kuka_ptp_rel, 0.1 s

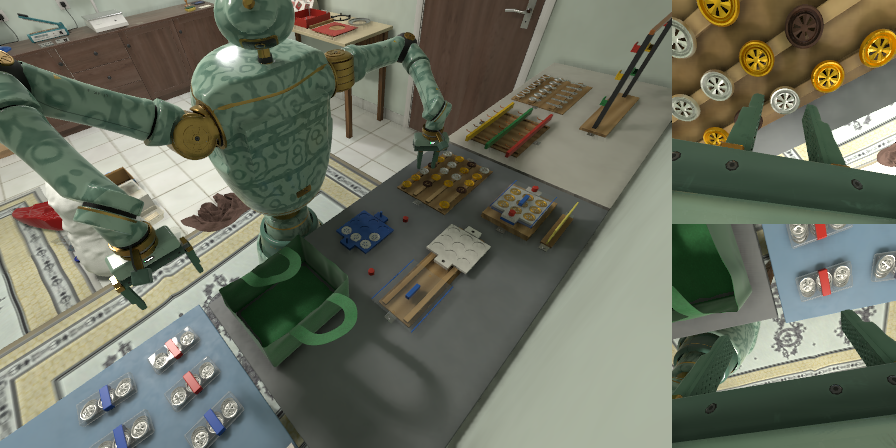R joints 22 132 -30 127 138 -67 30, 309 -456 215, 0 0 -100, 0 -100 0, 110. L joints 102 93 -117 124 100 -83 12, 327 431 41, 0 -1 -100, -71 -71 1, 41. Torso joints 291. Base. Camera 811 -423 741, -53 44 -73, 68 73 -6

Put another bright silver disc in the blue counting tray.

R: PTP_REL {A1 0.05, A2 0.00, A3 -0.05, A4 0.01, A5 -0.01, A6 0.00, A7 -0.03}
L: PTP_REL {A1 -0.61, A2 -0.30, A3 -0.41, A4 -0.28, A5 -0.94, A6 1.15, A7 -0.18}
